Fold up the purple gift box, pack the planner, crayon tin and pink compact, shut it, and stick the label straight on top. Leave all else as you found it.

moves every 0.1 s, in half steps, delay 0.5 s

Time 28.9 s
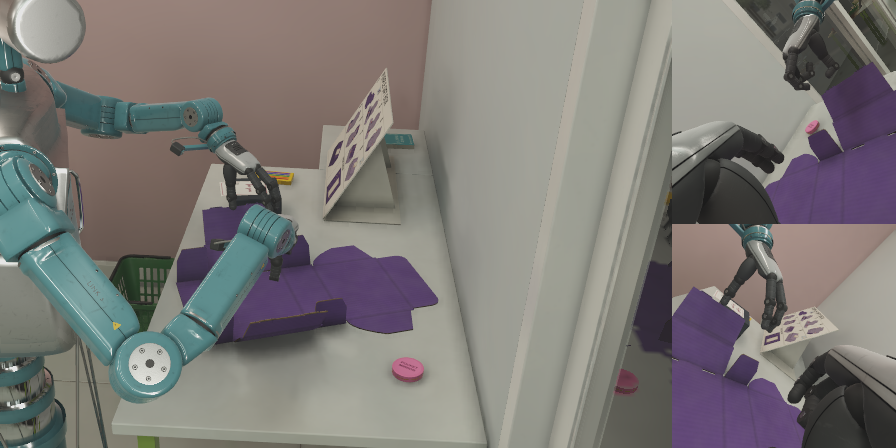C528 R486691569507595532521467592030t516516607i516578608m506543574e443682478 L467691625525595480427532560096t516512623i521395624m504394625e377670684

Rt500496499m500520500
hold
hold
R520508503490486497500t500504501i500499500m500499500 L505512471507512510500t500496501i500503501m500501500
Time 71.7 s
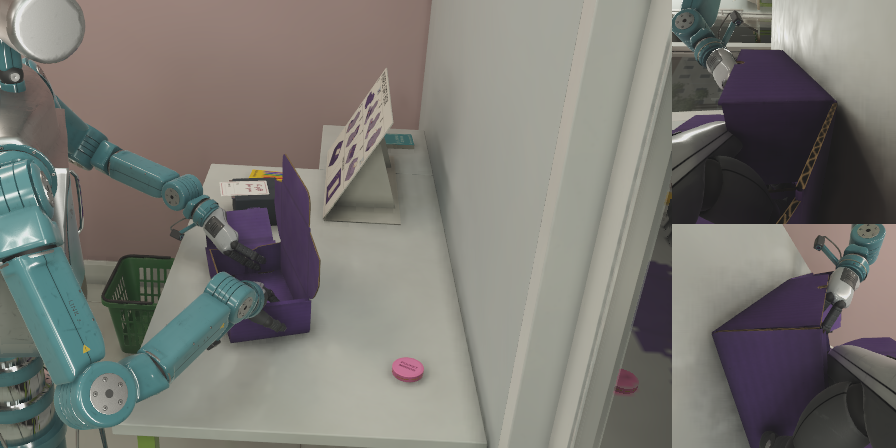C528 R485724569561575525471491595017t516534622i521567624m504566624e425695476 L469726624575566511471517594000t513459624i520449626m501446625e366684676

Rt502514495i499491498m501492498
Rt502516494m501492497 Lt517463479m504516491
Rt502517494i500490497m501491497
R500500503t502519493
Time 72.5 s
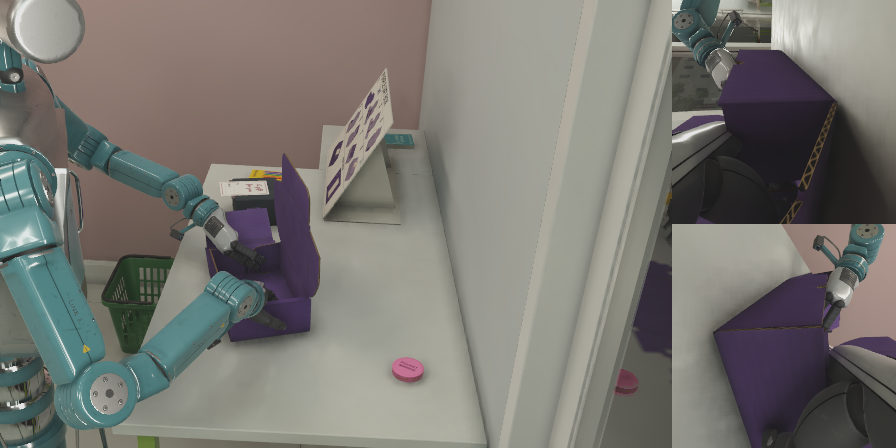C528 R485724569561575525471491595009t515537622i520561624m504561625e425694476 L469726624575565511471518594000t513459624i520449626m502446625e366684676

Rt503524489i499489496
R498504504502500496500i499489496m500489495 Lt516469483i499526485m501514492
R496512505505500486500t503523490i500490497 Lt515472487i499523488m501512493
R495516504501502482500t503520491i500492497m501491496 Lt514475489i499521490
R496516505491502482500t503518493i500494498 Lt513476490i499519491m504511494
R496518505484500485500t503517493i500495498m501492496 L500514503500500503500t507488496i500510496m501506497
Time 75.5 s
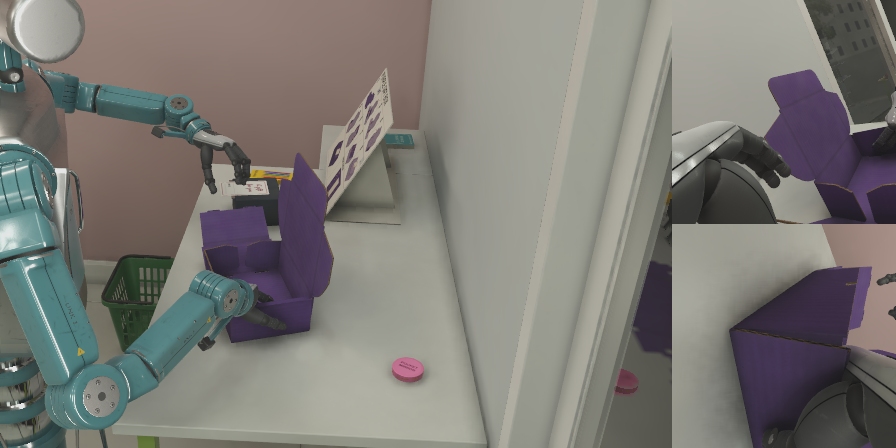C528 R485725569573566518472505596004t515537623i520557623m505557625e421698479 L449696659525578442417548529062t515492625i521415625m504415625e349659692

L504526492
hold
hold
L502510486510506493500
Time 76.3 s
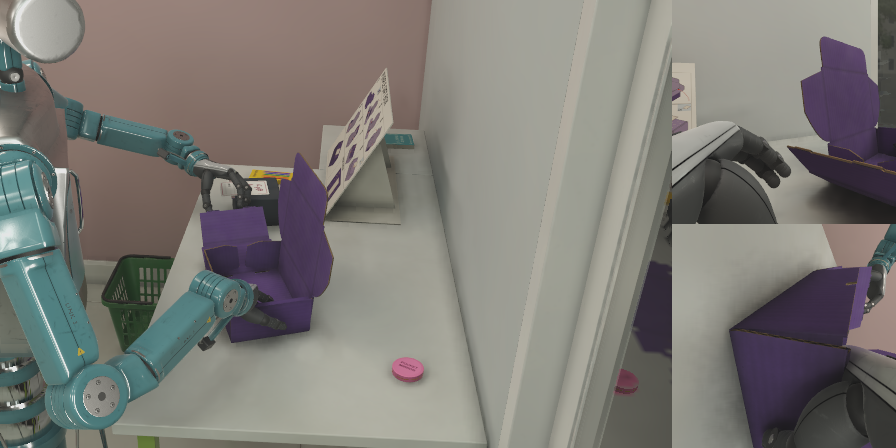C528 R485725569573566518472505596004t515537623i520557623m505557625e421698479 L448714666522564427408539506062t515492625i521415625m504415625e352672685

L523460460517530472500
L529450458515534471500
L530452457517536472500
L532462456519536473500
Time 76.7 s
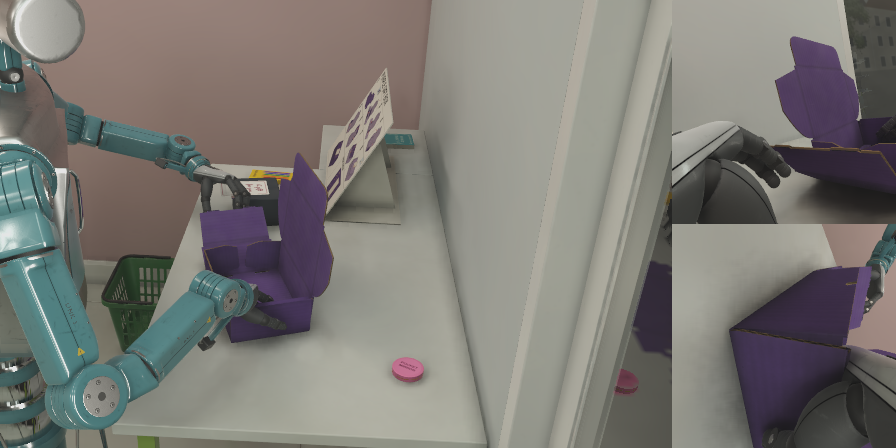C528 R485725569573566518472505596004t515537623i520557623m505557625e421698479 L448717660523571433416549522062t515492625i521415625m504415625e353675684

L532468456521536474500
L534474452522540476500
L535476451525540476500
L533482447523532480500m500499500
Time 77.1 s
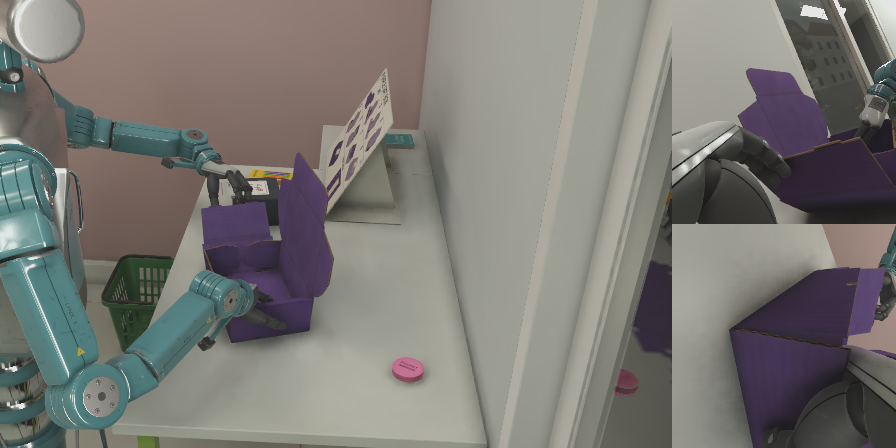C528 R485725569573566518472505596005t515537623i520557623m505557625e421698479 L453709652522573436432559544061t515492625i521415625m504415625e359676683

L529490445520520487500
L523498448517506492500e521494494
L518506451512494496500
L511514462500492493500
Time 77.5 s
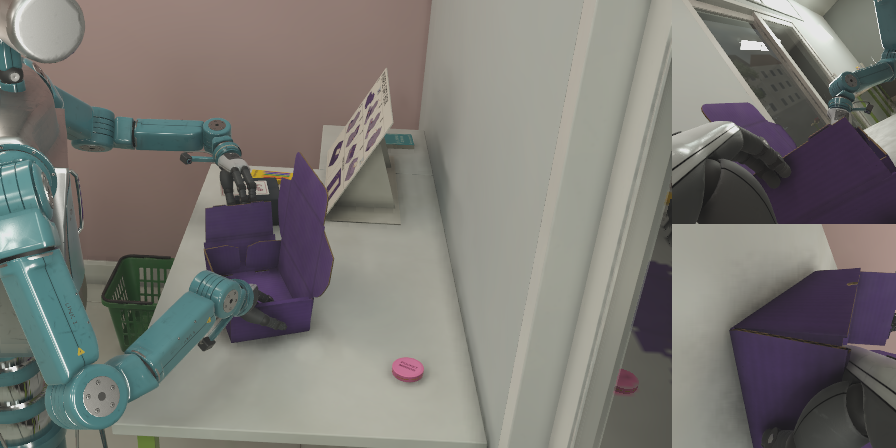C528 R485725569573566518472505596005t515537623i520557623m505557625e421698479 L459702642520579442460561569061t515492625i521415625m504416625e372676681

L509522468490494490500
L508526474489494488500
L508528477494494489500
L506528478503494490500
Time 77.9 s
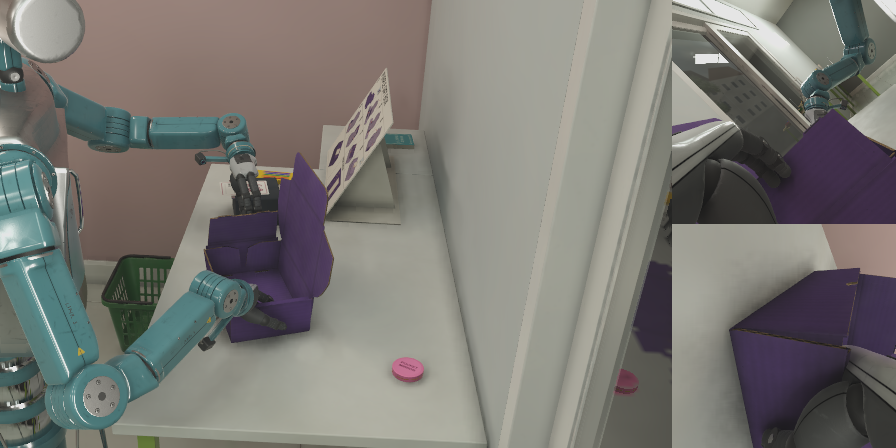C528 R485725569573566518472505596005t515537623i520557623m505557625e421697479 L465701632521585451474553581062t515492625i521415625m504415625e382675678

L506528481514492495500
L505526484523492498500
L505524486527494499500i500500501
L503524490532494499500
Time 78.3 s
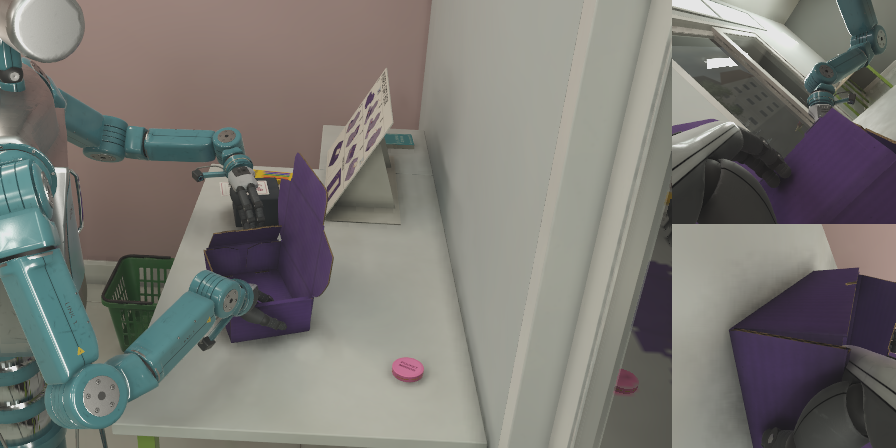C528 R485725570573566518472505596005t515537623i520557623m505557625e421697479 L467705625529581448473559577062t515492625i521416625m504415625e380680675

L502522493532494499500i500501501
L500512497522496499500
L502506499i500502500
hold
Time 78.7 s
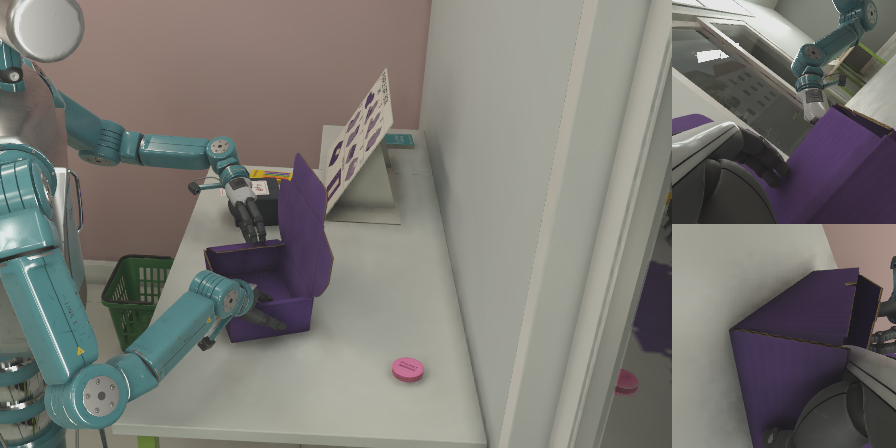C528 R485725570573566518472505596005t515537623i520557623m505557625e421697479 L468710622534584459472551581062t515492625i521414625m504415625e378682674

Li501503499
hold
L503506500504500499500t500496500i500503500m500505500
L502510499512498499500i500505500
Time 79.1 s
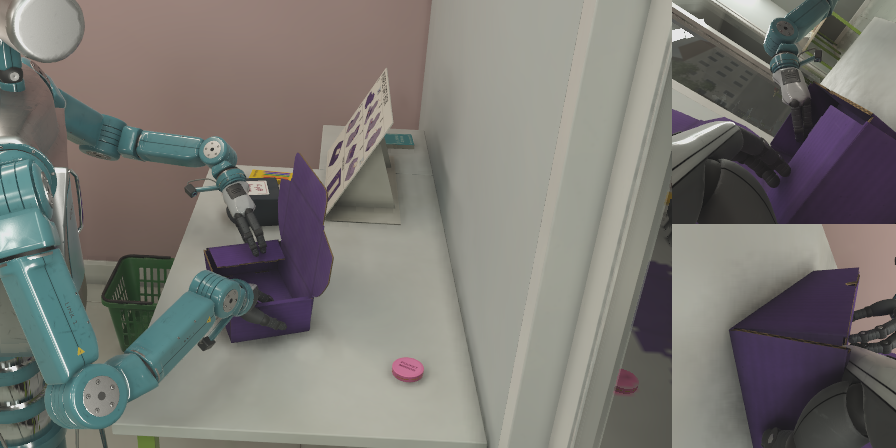C528 R485725570573566518472505596005t515537623i520557623m505557625e421697479 L468714621537590476470536588063t515492625i521413626m504415625e378679676

L503514498516496495500t500496500m500505500e502492506
L505516496515496494500t500496500m500503500e502494506
L503516498515496494500t500496500i500501500m500505500
L500514500518496491500t500496500m500505500
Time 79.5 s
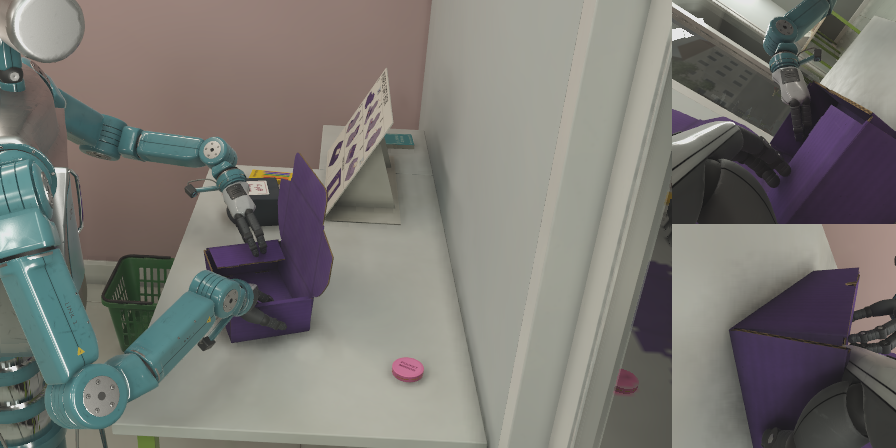C528 R485725570573566518472505596005t515537623i520557623m505557625e421697479 L468714621537590477470535588062t515491625i522414625m504416625e378679676

L498514501519496488500t500492500m499500500
L497516502518496487500t500498500i499503500m500501500
L498518504515496486500t500496499i499505500m500502499
L496518505512496486500t500496499i500508500m500504500
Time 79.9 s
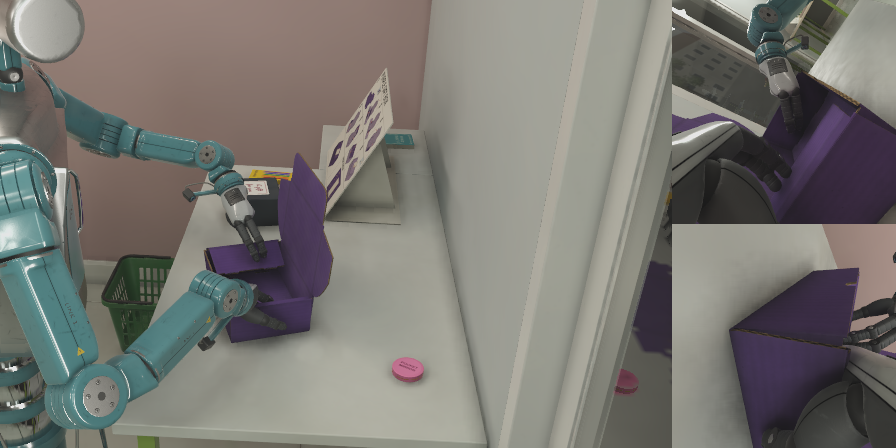C528 R485725570573566518472505596005t515537623i520557623m505557625e421698479 L469716621540590486469528591053t515487625i522417625m504421625e379678677

L498518507509496486500m500504500
L496516508505496486500t500497500m500503500
L496516508502496486500t500497500i500506500m500503500
L498514507502498486500t500497500m500503500
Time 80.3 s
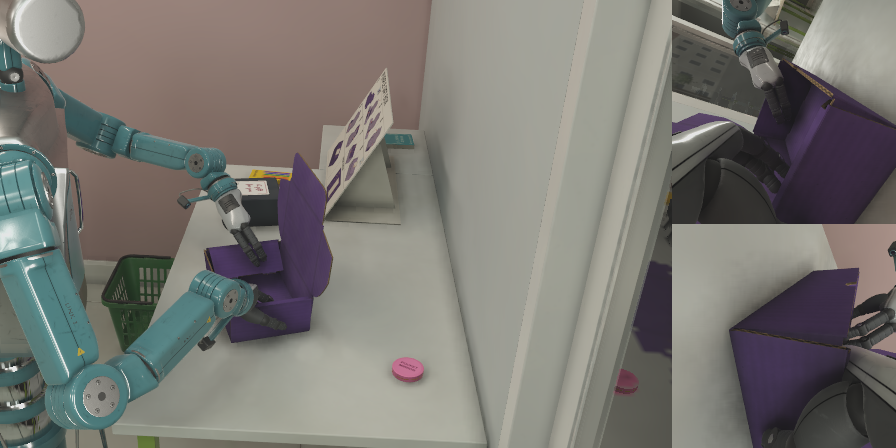C528 R485725570573566518472505596005t515537623i520557623m505557625e421698479 L468719621549587498468519593047t515481625i521417625m504422625e377678678

L498514507503498488500t500497499i500505499m500504499
Rt506515495i501496499 L498512507506498491500t500495499i500506499m500504499
L498512507509498496500t500495499i500506499m500505499
L499512506512500499500t500495500i500506500
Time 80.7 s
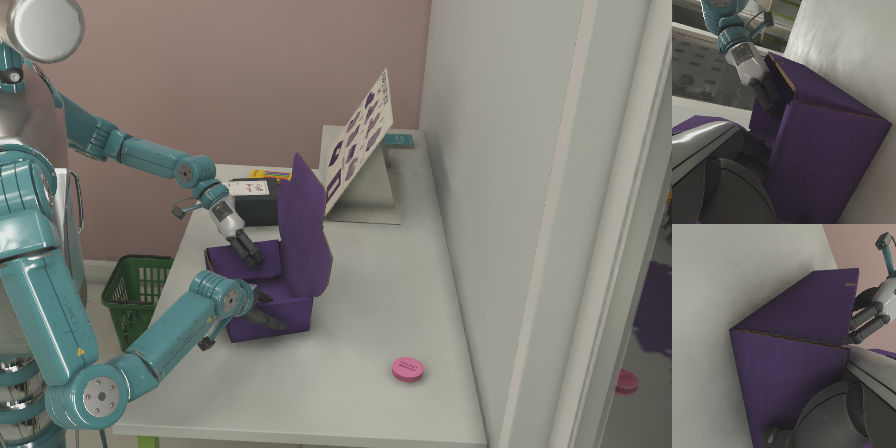C528 R485725570573566518472505596005t515537623i520557623m505557625e421698479 L468722623559581504468519593038t515477624i521422625m504426625e371681678

L500510503513500500500t500495499i500506499m500505499
L500510503513498500500t501494499i500506499m500505499
L500508503511498502500t501493499i500507499m501506500
L501506504t501494499i500507499
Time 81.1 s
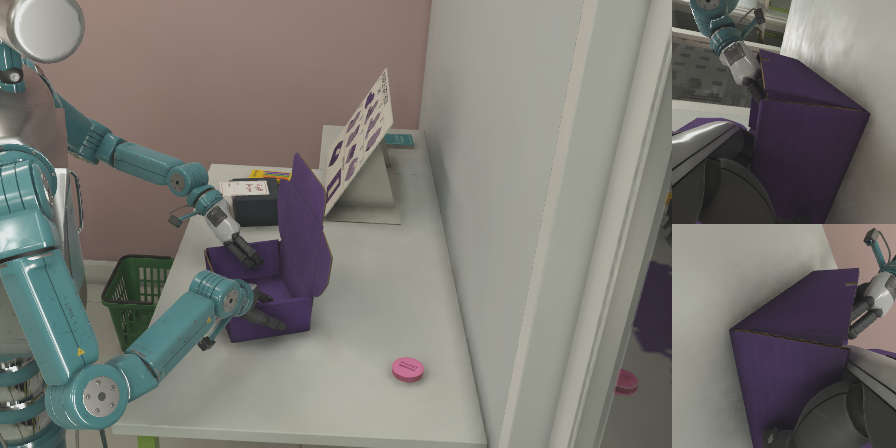C528 R485725570573566518472505596005t515537623i521557623m505557625e421698479 L467723624564576507468518593031t515473623i521427625m504429625e368682677

L499504506t500494499i500508499m501506499
L499502506t500493498i500510498m500507498
Lt500492497i499511498m500508498
L502502506t500490497i499511498m500508498
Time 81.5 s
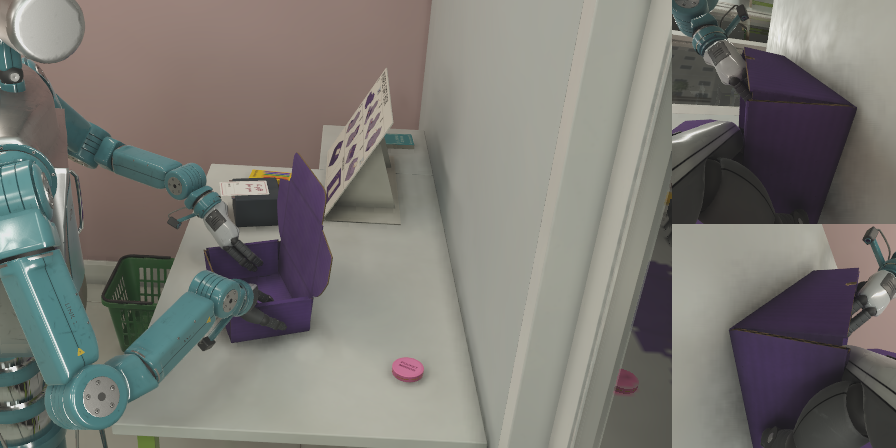C528 R485725570573566518472505596005t516537623i521557624m505557625e421698479 L467724624565575514468510594020t516466622i521431624m504432624e368684676

Lt500489496i499511497
Lt501488496i500511497m500508498
Li500512496
Lt501487495m501508497
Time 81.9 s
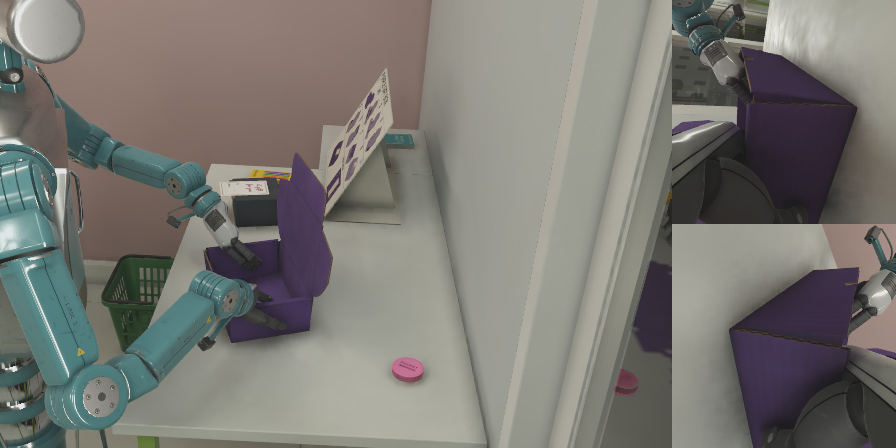C528 R485725570573566518472505596005t516537623i521557624m505557625e421698479 L467724624564575515468509594017t516464622i521432625m504434625e368684676

Lt501486494i500513496
Lt501485494m501509497
Lt501484494i499513496
L501502504i499514496m500509497
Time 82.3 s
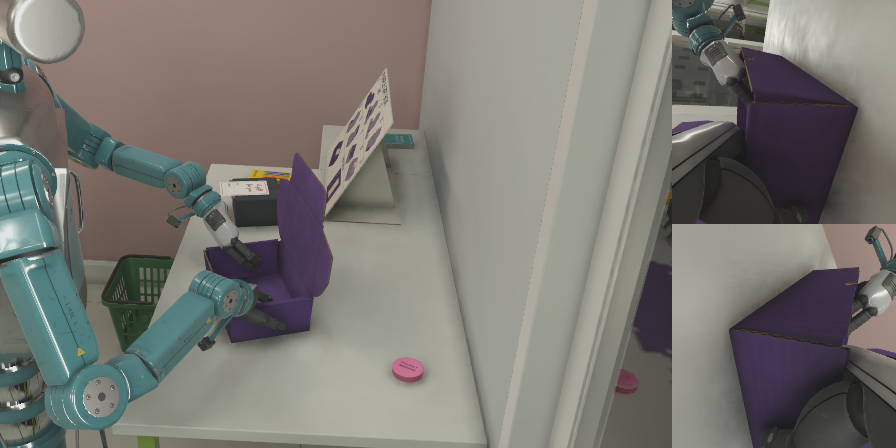C528 R485725570573566518472505596005t516537623i521557624m505557625e421698479 L467724624564575515468509594015t516464622i521433625m504435625e368684676

L501500504t501483493
L501494504t501482492i499514495m500510496
L501488504t501479491i499516495m500511496
L502488503
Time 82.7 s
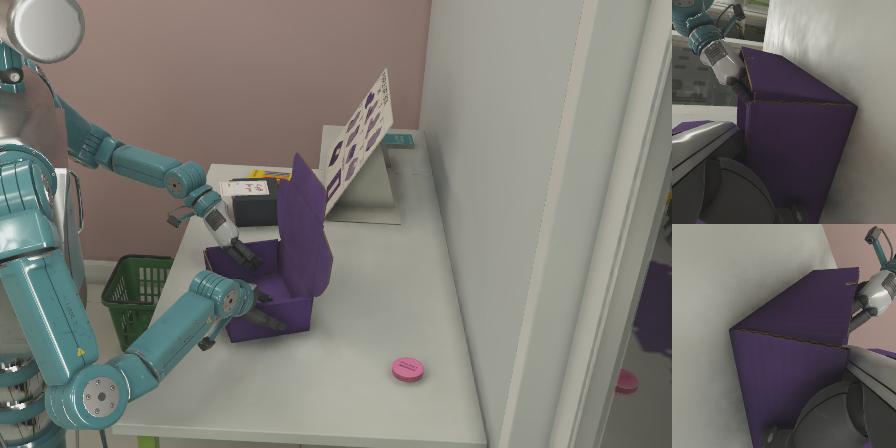C528 R485725570573566518472505596005t516537623i521557624m505557625e421698479 L467724624564575515468509594014t517463622i522434625m505435625e368684676

Lt501479491i500515495m500511496
Lt502479491i500513496m501511497
Lt502478490i500514495m501511496
Lt502476489i499515495m501512496
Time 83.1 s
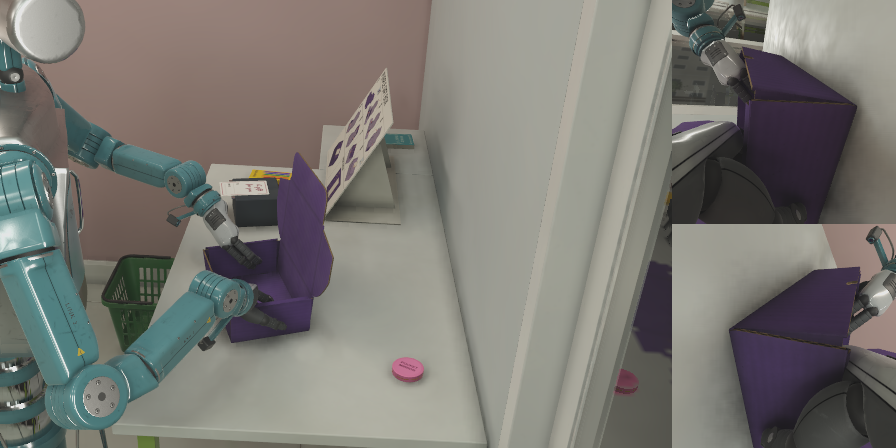C528 R485725570573566518472505596005t516537623i521557624m505557625e421698479 L467723625564575515468509594011t517462622i521436624m504437624e368683676

Lt502474487i499516493m500513494
hold
Lt503472485i499518492m501515494
hold
L503504500t502476488i499515494m501513495
L501510502t501482493i499510497m499511496
L501514502t500487495i499507498m499509497
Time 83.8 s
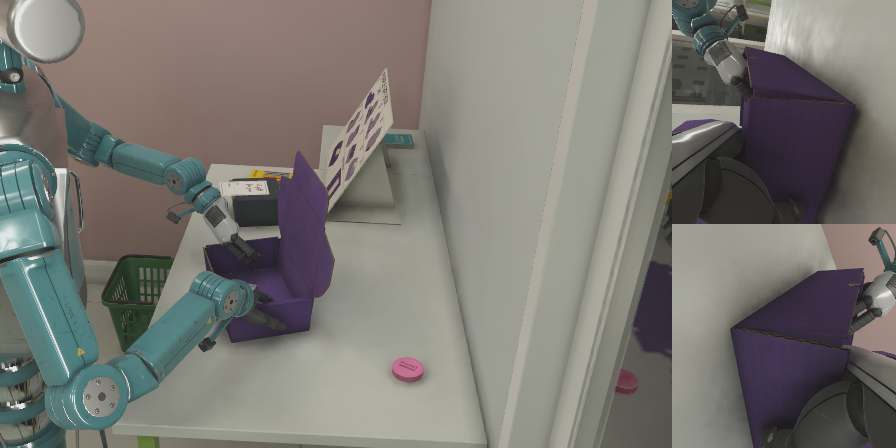C528 R485725569573566519471504596005t516537623i521557624m505557625e421697479 L467722625564575515467508594004t516459622i521441624m504440625e368683676

Lt500491497i500504499m500507497
L503506500t499492497i500503499m501506497
Lt499494498i500502499m500506498
Lt499495498i500501499m500505498
Lt499495499
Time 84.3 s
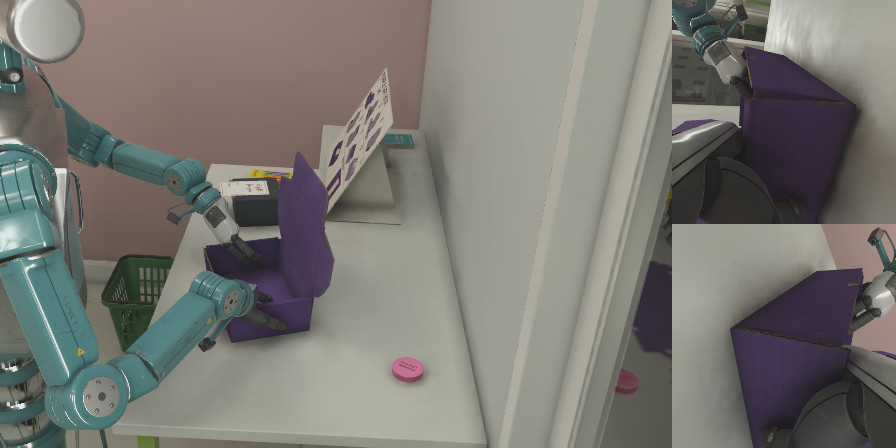C528 R485725570573566519471504596005t516537623i521557624m505557625e421697479 L467723625564575515467509594004t517460622i521442624m505440625e368683676

Lt499496499i500501500m500504498
Lt499495498i500500501
Lt499495498
hold
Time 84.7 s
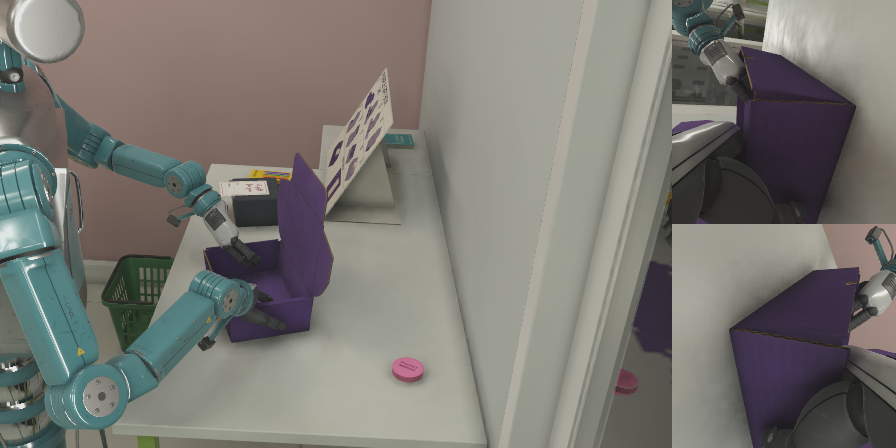C528 R485725570573566518472505596005t516537623i521557624m505557625e421698479 L467724625564575515467509594006t516461623i521441624m504441625e368683676

hold
R501518502500494500500 L502510499503500490500t500493498i500502499m501505498
R504518505500490500500 L500518500510498483500t500488496i500506498m501507498
L500520497519498486500t501486495i499507497m501508497
R502518503500494500500t501515494i499495498 L502522496525500494500t502486495
R502520503498496497500 L502526496526500498500
R502522503495496494500 L500530497523500500500t502487495i500508497m500507497
